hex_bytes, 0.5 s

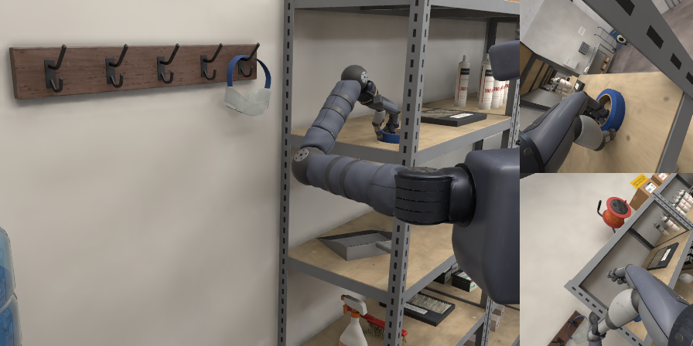R 626 -11 1258, -97 -9 24, 26 -17 95, 96, tips 15 -12 123, 21 106 124, 4 106 125, -13 107 122, -28 104 102. L 374 286 1522, 6 94 34, -94 16 -29, 11, tips 16 -32 124, 22 -58 126, 5 -58 125, -13 -64 121, -28 -53 110. Camera 730, 0 26 97, 100 -1 0

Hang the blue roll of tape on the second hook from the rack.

8008008008008008000008008008008008008008008008008008008008008008007D07E7773800800800FFF800800800800800800800800800800800800800800800
